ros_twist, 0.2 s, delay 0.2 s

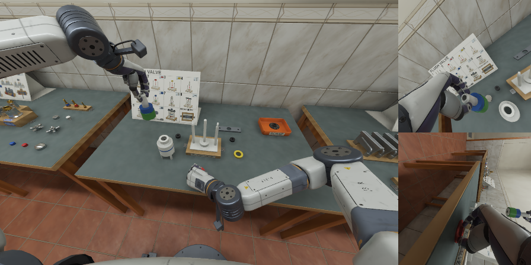R 416 21 15, 80 -5 -60, 8 100 3, 14, tips 13 26 124, 15 68 126, 7 43 74, -9 40 66, -21 39 59. L 556 235 298, 0 0 -100, -100 8 0, 17, tips 15 -29 124, 24 -61 125, 6 -61 125, -10 -43 56, -22 -42 51. Base. Head 3 45. Camera 131 4 542, 71 4 -70, 6 -100 0

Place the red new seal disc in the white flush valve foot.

right_twist: {linear: {x: 0.000, y: 0.000, z: 0.000}, angular: {x: 0.00, y: 0.00, z: 0.00}}
right_gripper: {position: 0.000}
right_thumb: {thumb_x: -0.002, thumb_y: 0.026, thumb_z: -0.001}
right_index: {index_x: 0.005, index_y: -0.032, index_z: 0.000}
right_middle: {middle_x: 0.000, middle_y: 0.000, middle_z: 0.000}
right_ring: {ring_x: 0.000, ring_y: 0.000, ring_z: 0.000}
right_little: {little_x: 0.000, little_y: 0.000, little_z: 0.000}
left_twist: {linear: {x: 0.000, y: 0.000, z: 0.000}, angular: {x: 0.00, y: 0.00, z: 0.00}}
left_gripper: {position: 0.003}
left_thumb: {thumb_x: 0.000, thumb_y: 0.000, thumb_z: 0.000}
left_index: {index_x: 0.000, index_y: 0.000, index_z: 0.000}
left_middle: {middle_x: 0.000, middle_y: 0.000, middle_z: 0.000}
left_ring: {ring_x: 0.000, ring_y: 0.000, ring_z: 0.000}
left_little: {little_x: 0.000, little_y: 0.000, little_z: 0.000}
cmd_vel: {linear: {x: 0.000, y: 0.000}, angular: {z: 0.00}}
head: {pan: 0.00, tilt: 0.00}
